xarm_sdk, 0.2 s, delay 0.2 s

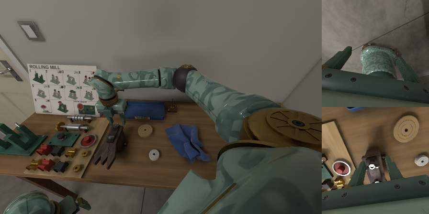R 534 -190 945, 0 0 -100, -76 -64 0, 48. L 391 128 779, 0 0 -100, 0 -100 0, 110. Base. Head -46 42. Camera 128 -60 1373, 52 -53 -67, -72 -70 0
right.set_servo_cartesian([533.6, -190.3, 944.6, -179.9, 0.0, -49.9])
right.set_gripper_position(368)
left.set_servo_cartesian([391.1, 128.5, 779.0, -179.9, 0.1, 0.0])
left.set_gripper_position(850)
base.move(0.0, 0.0, 0.0)
head.move(-45.9, 41.9)

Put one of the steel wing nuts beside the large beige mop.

right.set_servo_cartesian([536.3, -177.3, 936.5, -179.9, 0.0, -37.0])
left.set_servo_cartesian([391.0, 128.5, 779.3, -180.0, 0.0, 0.0])
base.move(0.0, 0.1, 0.0)
